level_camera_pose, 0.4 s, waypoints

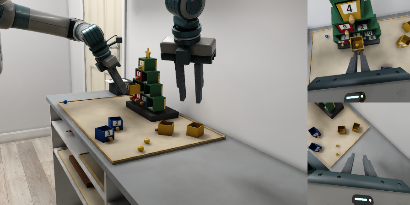R 108 188 763, 16 93 34, 91 0 -42, 34. L -119 273 1179, 43 86 26, 50 1 -86, 11. Base. Camera 395, 1 26 96, 100 -3 0
R527547441516593534591500458034 L470568545543586526550501414011 B500500500

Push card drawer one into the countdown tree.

L475568547542587526550501414000
